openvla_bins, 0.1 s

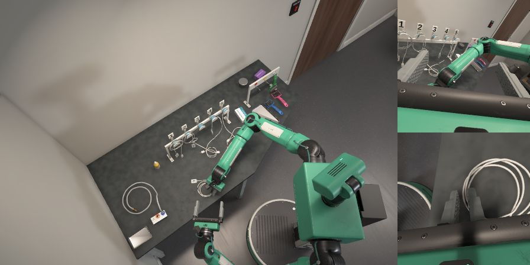R 88 395 1785, -17 73 66, -82 -47 31, 15. L 52 342 1302, 13 -84 52, 94 -5 -33, 110. Camera 2578, -6 -47 -88

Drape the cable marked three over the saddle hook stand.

128 128 128 127 128 128 28 128 128 128 128 128 128 255
